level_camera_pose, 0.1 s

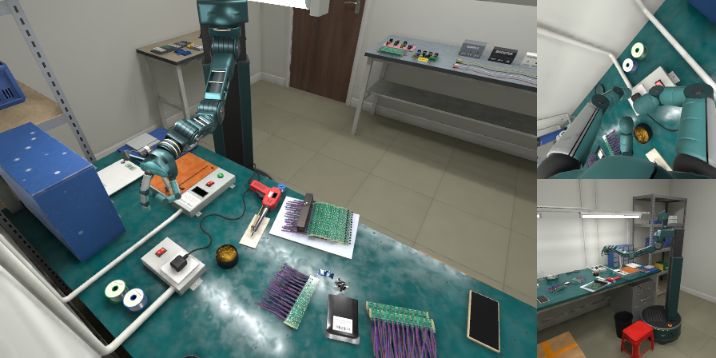R -329 581 546, -28 71 -65, 25 71 66, 9, tips 0 0 152, 17 10 113, -17 10 112. Base. Camera 1560, 0 66 75, 100 0 0
R418645386472571435525571566009t500500500i500500500m500500500 B500500500

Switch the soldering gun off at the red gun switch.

R418641386t500499500
